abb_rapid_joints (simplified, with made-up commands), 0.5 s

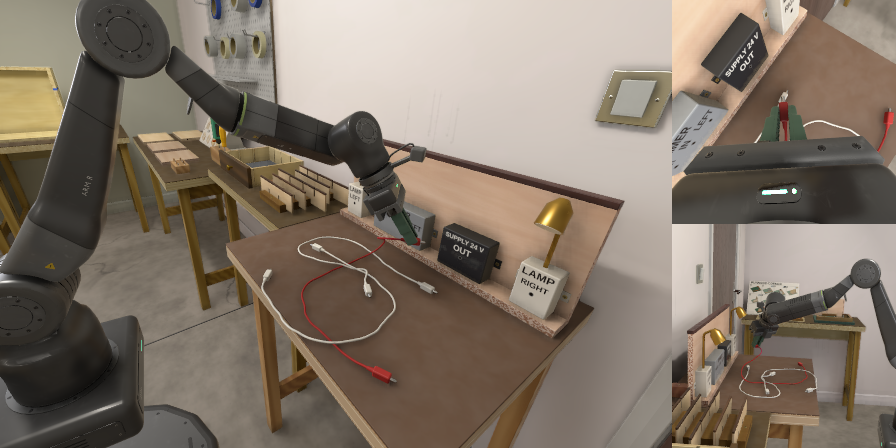R joints 3 38 73 -29 47 56, 701 -176 127, 40 -38 -83, -68 -73 0, 12. Torso joints 306. Base. Camera 296 -590 425, 44 78 -44, 88 -48 3
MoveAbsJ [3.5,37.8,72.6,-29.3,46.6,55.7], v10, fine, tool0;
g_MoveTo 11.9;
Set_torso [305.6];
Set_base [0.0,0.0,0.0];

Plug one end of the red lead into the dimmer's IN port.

MoveAbsJ [-1.8,37.2,73.3,-19.7,39.9,35.0], v200, fine, tool0;
g_MoveTo 0.0;
Set_base [0.1,0.2,0.0];
